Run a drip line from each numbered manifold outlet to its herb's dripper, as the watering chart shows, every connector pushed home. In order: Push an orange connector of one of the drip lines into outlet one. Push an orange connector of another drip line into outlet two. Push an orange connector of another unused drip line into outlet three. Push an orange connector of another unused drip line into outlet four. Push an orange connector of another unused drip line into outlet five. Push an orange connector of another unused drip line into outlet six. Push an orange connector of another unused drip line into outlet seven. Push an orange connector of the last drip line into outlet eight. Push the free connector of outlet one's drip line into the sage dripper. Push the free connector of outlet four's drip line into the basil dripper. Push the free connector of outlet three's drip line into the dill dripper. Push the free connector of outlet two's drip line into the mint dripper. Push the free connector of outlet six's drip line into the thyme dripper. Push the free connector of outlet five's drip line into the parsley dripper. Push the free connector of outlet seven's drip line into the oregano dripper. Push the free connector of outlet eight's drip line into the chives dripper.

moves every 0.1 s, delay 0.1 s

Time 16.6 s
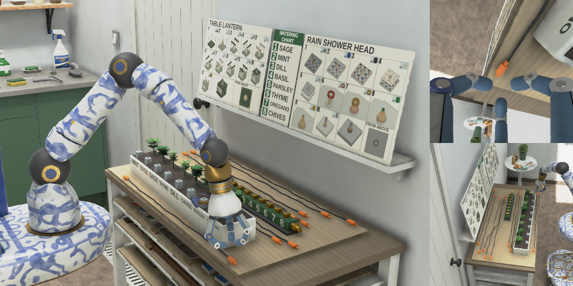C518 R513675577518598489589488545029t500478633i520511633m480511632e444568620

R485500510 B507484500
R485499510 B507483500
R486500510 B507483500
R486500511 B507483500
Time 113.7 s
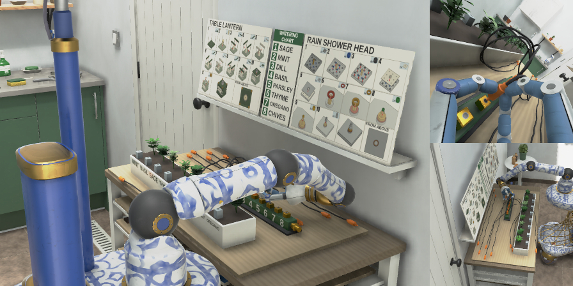C518 R538667653413511547545481587008t500486632i509508631m496509631e541622574

R498504503
R499505501
R500506500
R500506500t500515491i485488487m510487488
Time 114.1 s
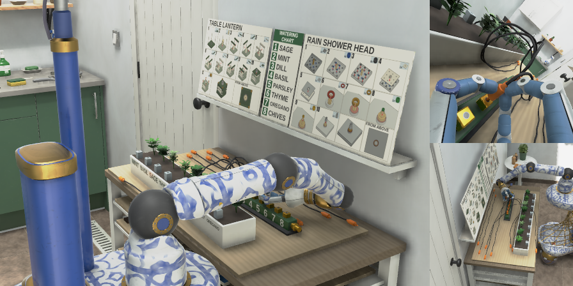C518 R538669654412511547545481587008t500486632i509508632m496509631e541624575

Rt500516489i483487484m512486486
Rt500518488i482486482m514485484
hold
hold
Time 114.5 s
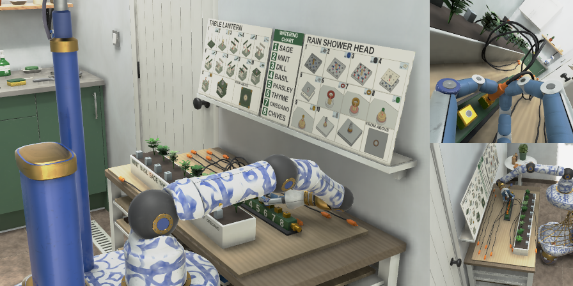C518 R538670654412511547545480587008t500486632i509508632m496509631e541625575

R500505500i481486482
R500509500
R501511501
R501511501
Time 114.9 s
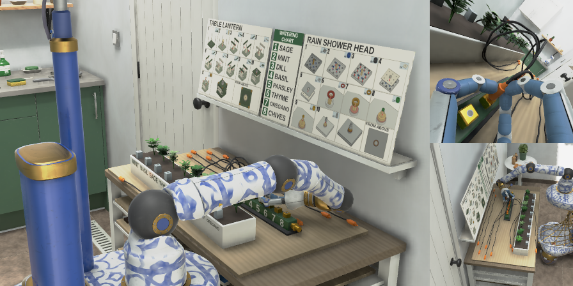C518 R538671654412511547545480587008t500486632i510508632m497509631e541626575

hold
hold
hold
R500504501
R500500501
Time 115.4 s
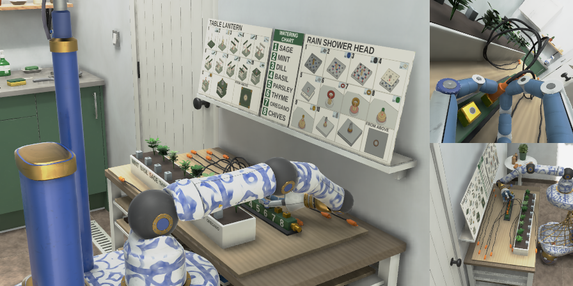C518 R538672654412510547545480587008t500486632i510508632m497509631e541627575

R500498501
R500497501
hold
hold
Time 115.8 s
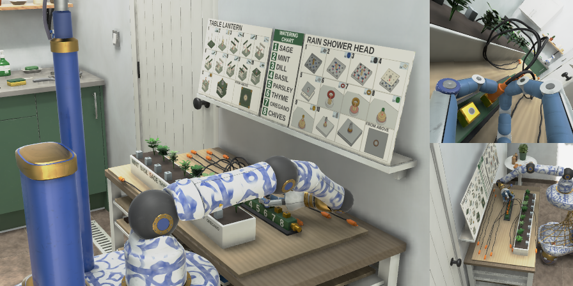C518 R538672654412511547545481587008t500486633i509508632m497509631e541626575

R500499500m514486483
Rt500513492i488490488m508489489
Rt500501497i500497496m495497497
Rt500493500i510503500m485503501
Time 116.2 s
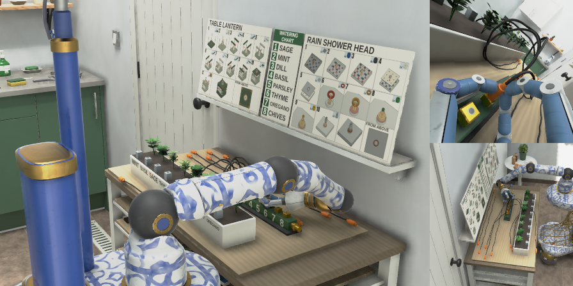C518 R538671654412511547545481587008t500486633i509508632m497509631e541626575

R500500500t500492500i512504501m484503502
R500500500t500492501i512504502m486504503
R500498499t500497500i506502501m494502501
R501495498i501500500m499500500
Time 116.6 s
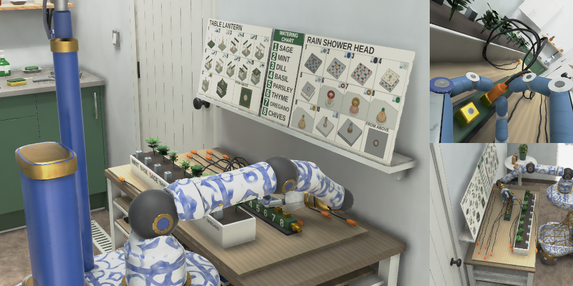C518 R538671654412511547545481587028t500477633i519511632m481511632e541626575

R504492493t500501500
R506491490500500499500
R506493491497502497500i499500500
R503495493494505495500
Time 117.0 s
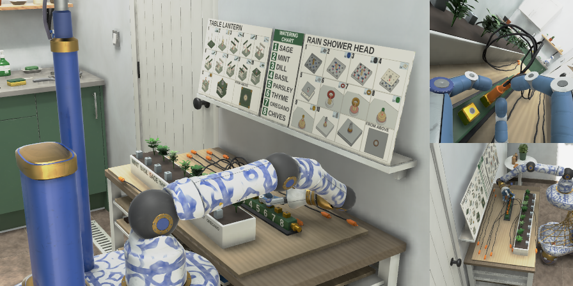C518 R539669652413511547545480587030t500477633i520511632m480511633e541623573

R502494494490507493500
R503492493487508491500e490454493
R504491492486509491500e487454495
R504491492487509491500
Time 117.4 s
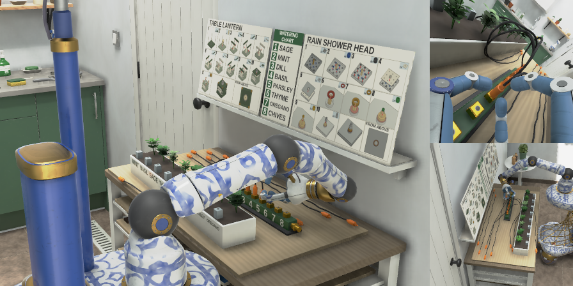C518 R541666649419526553552487585030t500477633i520512632m480511632e540608570

R505491492487508491500
R505490492486508491500
R505490491486508490500
R506490491486508490500
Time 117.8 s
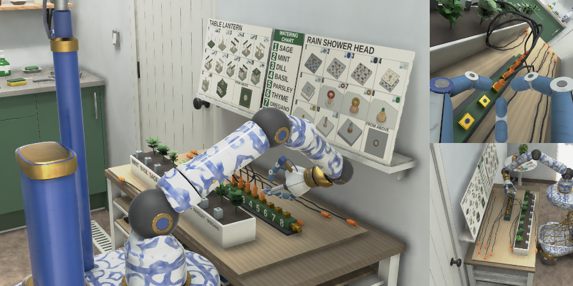C518 R543663646431546556561496579030t500477633i520512632m480511632e533591567

R507490491486508491500
R507490491485507491500
R508490491485507491500
R509490492485507491500
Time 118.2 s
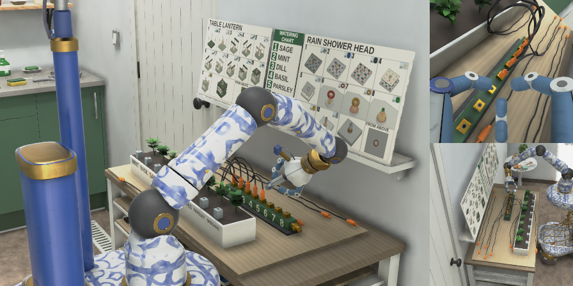C518 R547660642445565552570503571030t500477633i520512632m480511632e524579567

R510491493485507491500
R510492494485507491500
R510494495485506491500
R512496496485505491500
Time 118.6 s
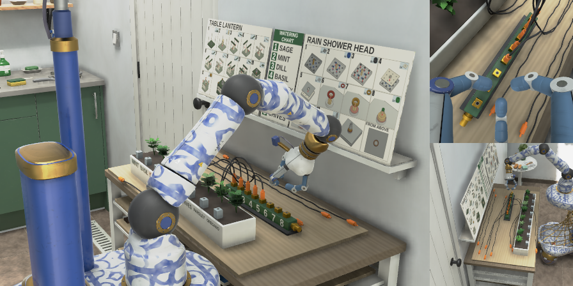C518 R551656638459581541578508562030t500477633i520512632m480511632e516573569

R513499498485505491500
R514503501484505491500
R514509504484504490500
R514516508484502490500
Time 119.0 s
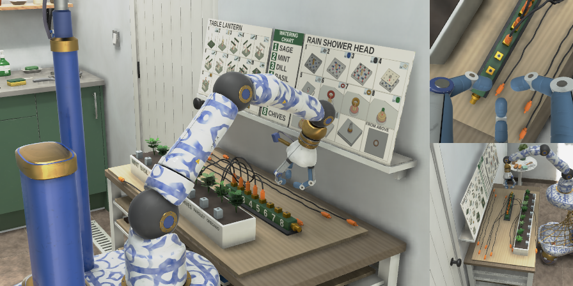C518 R557656637473593525584510554030t500477633i520512632m480511632e512573574

R512526511485500489500
R510534513486499489500
R506536510489498491500
R502532506492497493500
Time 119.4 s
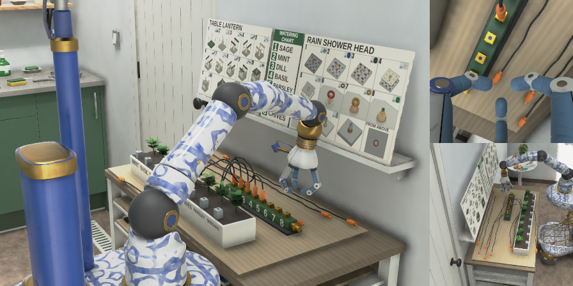C518 R563666640488599504586509550030t500477633i520512632m480511632e512583586

R501519502
R500507501499499498500
hold
hold
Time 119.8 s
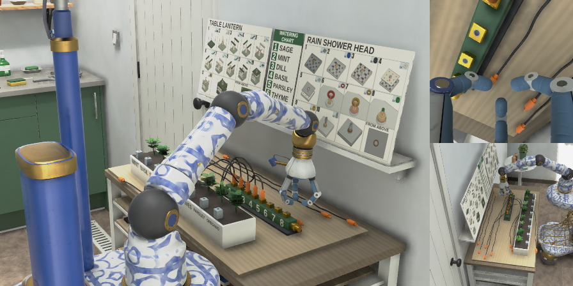C518 R564675642494600496585507552030t500477633i520512632m480511632e511588591

Rt500508502
Rt500510502
hold
Rt500503501
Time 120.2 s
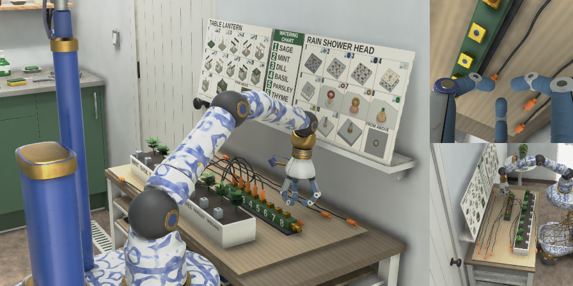C518 R564675642494600497585507552025t500484634i520512632m480511632e511588591

Rt500501502
Rt500500502
hold
Rt500499501
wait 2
R500501504501500499500t500493495i499499500m501500500
R500502507502500497500t500487496i504502500m496502500
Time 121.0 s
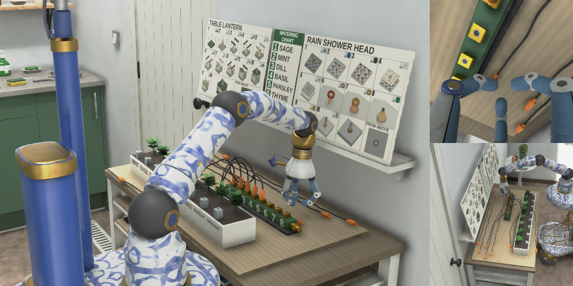C518 R564675642494600497585507552024t500486637i520512632m480511632e511588591

R499503509502500496500t500483497i509505501m492505501
R500503509502500496500t500484504i511507505m489507505
R500503509503500496500i508505505
R500503509503500496500
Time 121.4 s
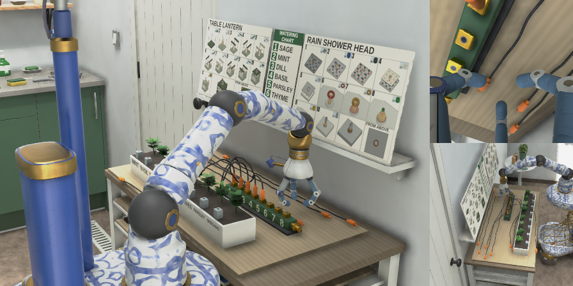C518 R564676646500600500585501552050t500466636i529517636m472517636e509588592

R500502509503500495500t500499501m498501501
R500503508502500496500
R500501505502500498500
R500500502501500499500
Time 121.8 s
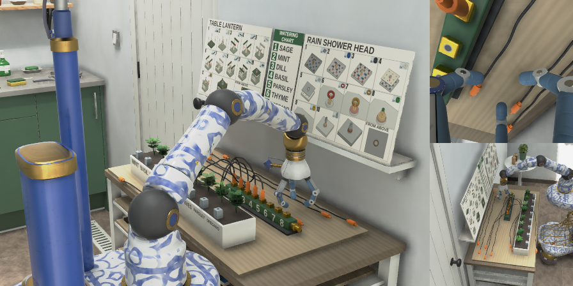C518 R564677650505600503585494552056t500464638i531518638m469518637e507587593

hold
hold
R502513501498500502500
R503524501497500504500
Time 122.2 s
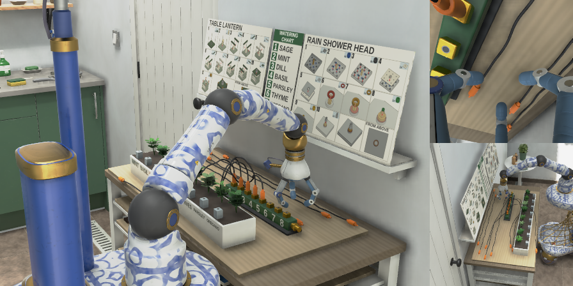C518 R564678650506600504585493552056t500464638i531518638m469518637e507587593

R503524501497500505500
R501515500
R500509500500500501500
R500507500
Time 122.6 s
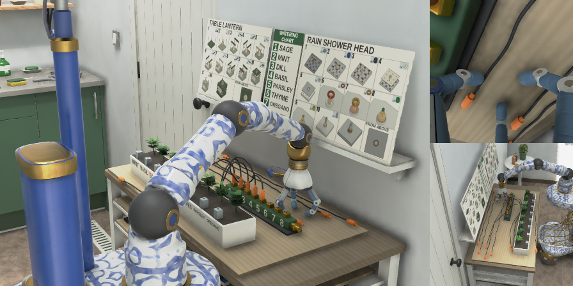C518 R565686650500600500585500552055t500465637i531518638m469518637e511595595

R503505502501500499500
R507502505502500497500
R512500507503500495500t500499500
R515500509503500495500
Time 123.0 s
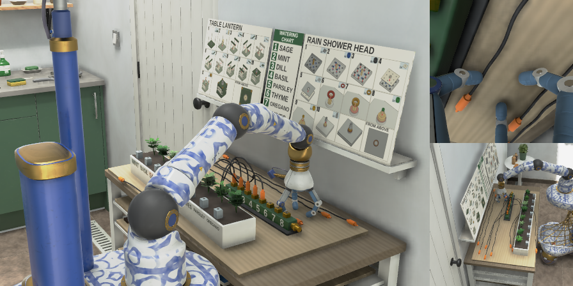C518 R567687651502600501585498552057t500462638i531518638m469518637e512597596

R514500509503500495500
R511499507503500495500t500503500
R506494503
R502490499t500503500
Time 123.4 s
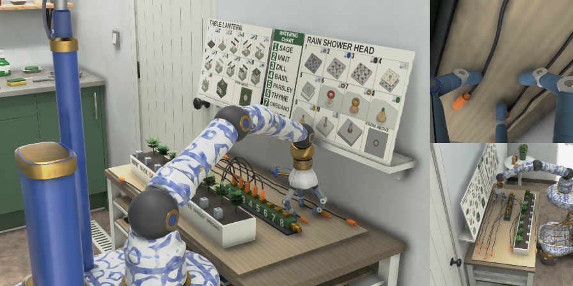C518 R572686655508600505585491552057t500463638i531518638m469518637e513599596

R500491497
hold
R500499500t500499500
hold
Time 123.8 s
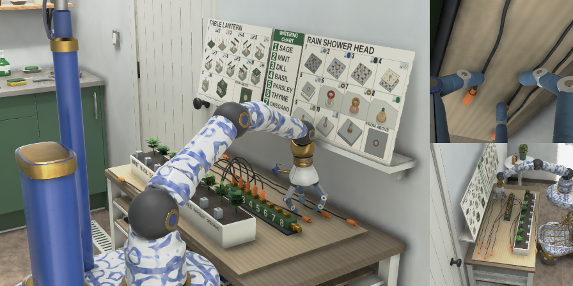C518 R572683654508599505585490552056t500465637i531518638m469518637e512597595

R499499499t500501498i498499497m502499497
R498495493498499499500t500508495i493496495m507496495
R498490487495498498500t500512496i490494496m510494496
R497491484493497498500m509495498
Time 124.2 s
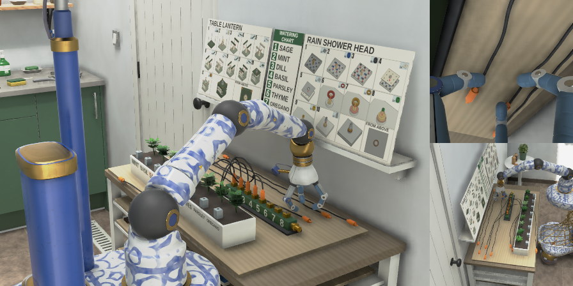C518 R572682652509599503584490553046t500469634i527516634m473516634e511595595

R497496484493497499500t500505499i495497499m505497499
R497502483493498499500m503498500
R497504485493498499500t500492502i497498499m503498499e492499504
R498503491t500501500i499499500m501500500
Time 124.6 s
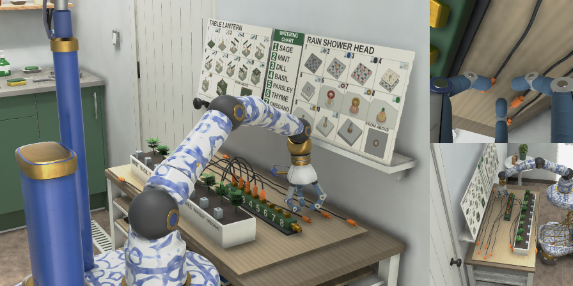C518 R570681645512599494582494557031t500476633i520512633m480512633e509592595

hold
R500500499
hold
R501501499499501500500
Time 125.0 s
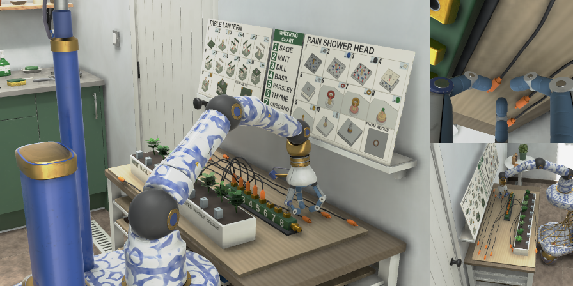C518 R570682643512599492581495558029t500477633i519511633m481512633e507592596

R506507494498505499500
R510513490498509498500
R508513492
R503510497
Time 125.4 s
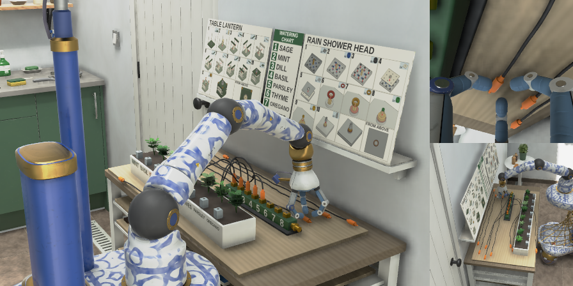C518 R573685641512599488586495551029t500477633i519511633m481512633e508594597

R500508499500501500500
R500506500
R501503500500500500500
Ri501501501
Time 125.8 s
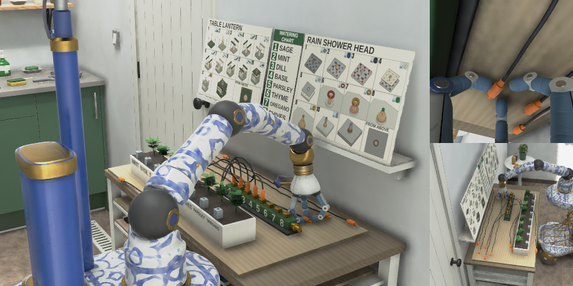C518 R573688640512599488586495550029t500477633i519511632m481512633e509596597

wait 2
R500500499t500505500i497499501m504497500
hold
R500500499t500505500i496498501m504497500
Rt500504500i496498501m504497500
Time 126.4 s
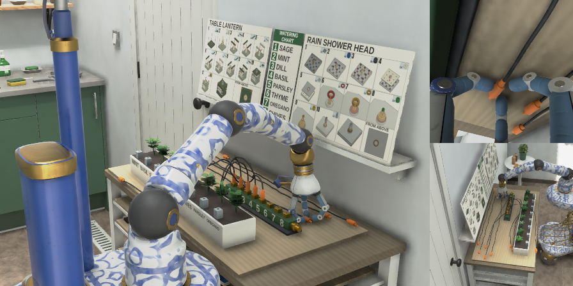C518 R573688640512599489586495550023t500481633i517510632m483510633e509596597

Rt500504500i496498500m504497500
R500501500t500498500i496498500m500500499
R500502500t500500499i499499499m502499498
Rt500507495i492495494m509494493
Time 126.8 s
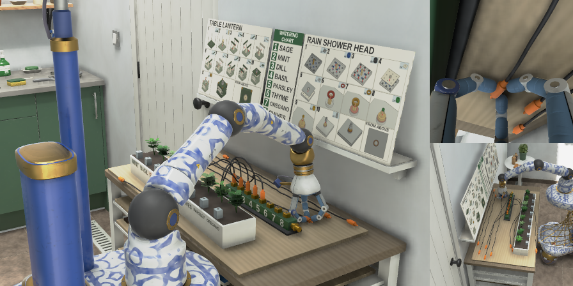C518 R573688640512599488586495550017t500483633i514508633m486509633e509596597

R500502499t500514491i486491488m516490488
Rt500516489i481489484m519488484
R500501500t500512493i486491489m513490489
R500500500t500511494i490492492m508490492
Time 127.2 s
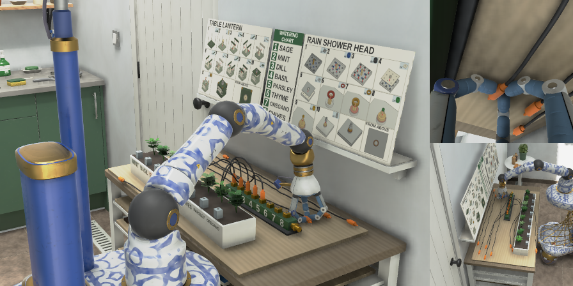C518 R573689640512599488586495550009t500485631i509508630m494509629e509596597

R500496500m506490493
R500491500
R499484501
R498481502i490491492
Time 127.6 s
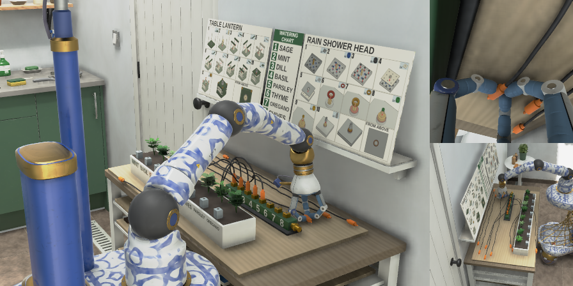C518 R573687640512599488586495550009t500485631i509508630m495509629e509596597

R498487502
R499495501
Rt500512493i489491491m508490492
hold
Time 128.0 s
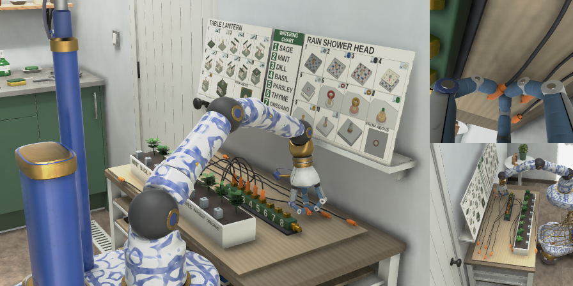C518 R572682641513599488586495550009t500485631i509508630m495509629e508593596

R499499501
R495492504503498503500
R490483507507496506500
R487475509511495509500
